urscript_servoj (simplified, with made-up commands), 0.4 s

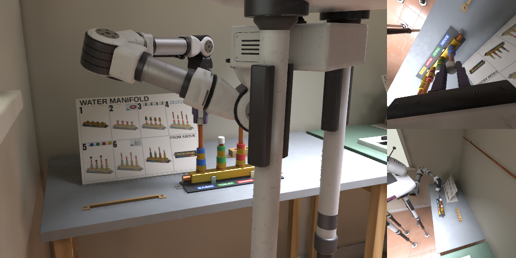R joints -43 109 75 133 66 88 -23, 533 -155 1037, 0 0 -100, 93 37 0, 21. Torso joints 654. Base. Camera -209 717 1292, 64 -73 -24, -75 -66 -2
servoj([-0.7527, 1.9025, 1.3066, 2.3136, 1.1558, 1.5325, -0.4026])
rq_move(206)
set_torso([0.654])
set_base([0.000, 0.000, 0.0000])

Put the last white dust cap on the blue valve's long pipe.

servoj([-0.7480, 1.8855, 1.3566, 2.3345, 1.2040, 1.5019, -0.4140])
rq_move(255)
set_base([0.000, 0.000, 0.0001])
